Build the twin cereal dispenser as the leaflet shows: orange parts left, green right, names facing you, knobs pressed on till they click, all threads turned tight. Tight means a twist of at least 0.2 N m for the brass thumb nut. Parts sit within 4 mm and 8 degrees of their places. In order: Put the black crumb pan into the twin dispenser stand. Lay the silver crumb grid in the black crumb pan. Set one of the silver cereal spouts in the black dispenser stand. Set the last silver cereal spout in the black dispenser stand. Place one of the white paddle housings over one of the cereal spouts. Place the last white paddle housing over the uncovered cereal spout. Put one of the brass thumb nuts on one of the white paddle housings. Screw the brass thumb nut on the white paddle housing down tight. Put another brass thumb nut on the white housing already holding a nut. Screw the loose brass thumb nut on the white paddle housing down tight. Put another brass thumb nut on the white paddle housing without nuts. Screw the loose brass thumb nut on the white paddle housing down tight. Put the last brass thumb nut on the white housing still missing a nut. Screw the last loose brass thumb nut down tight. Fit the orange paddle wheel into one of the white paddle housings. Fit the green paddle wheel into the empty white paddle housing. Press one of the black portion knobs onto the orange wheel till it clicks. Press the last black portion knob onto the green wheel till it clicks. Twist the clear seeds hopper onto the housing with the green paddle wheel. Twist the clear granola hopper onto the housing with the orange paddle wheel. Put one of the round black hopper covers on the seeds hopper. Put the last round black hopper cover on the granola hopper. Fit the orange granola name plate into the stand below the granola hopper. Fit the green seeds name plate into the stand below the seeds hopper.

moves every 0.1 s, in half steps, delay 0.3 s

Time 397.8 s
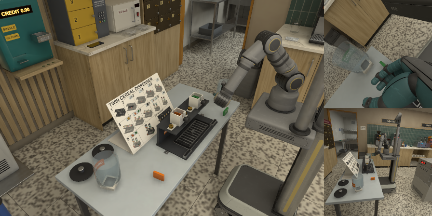C535 R576668527476529593582557503023t513521605i518557606m503557606e613582498

R525476562475568490500
R526478564473568494500i500502501
R528480566472568496500
R530484570470568505500
R532488571471566511500
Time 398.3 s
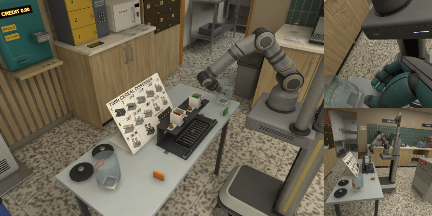C535 R584662540528548583573546449019t513524605i518555605m503555605e611583511

R534494571472564521500
R538496571474562526500e529498556
R538500571475560534500
R540504571477558540500
R540508569480554546500
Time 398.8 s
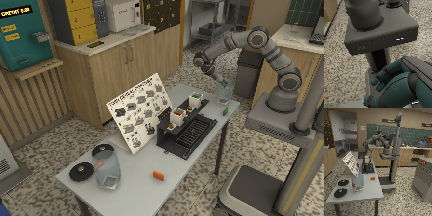C535 R592660554558567546532532411020t513523605i518556605m503555605e615585525

R542512569482554548500
R542512567482552550500
R542514567482552550500
R542514565482552550500
R542516565482552550500
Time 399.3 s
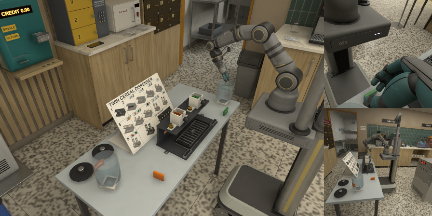C535 R600663569544590508481518404020t513523605i518556605m503555605e626583537

R544516562482552550500
R544516562482552550500
R544516562482554550500
R541516559484550546500
R530512540489534531500
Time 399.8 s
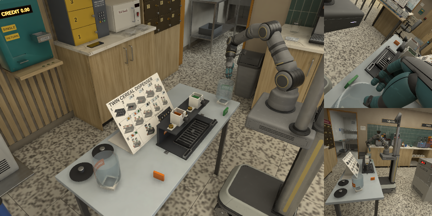C535 R609666582504599484442489419020t513523605i518556605m503555605e639586548

R514506519495516516500
hold
hold
hold
hold
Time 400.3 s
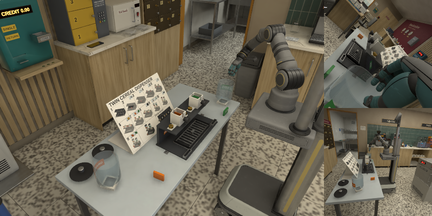C535 R614669592473594478428466440020t513523605i518556605m503555605e647591555

hold
R498500498
hold
R498500498
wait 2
R500522500
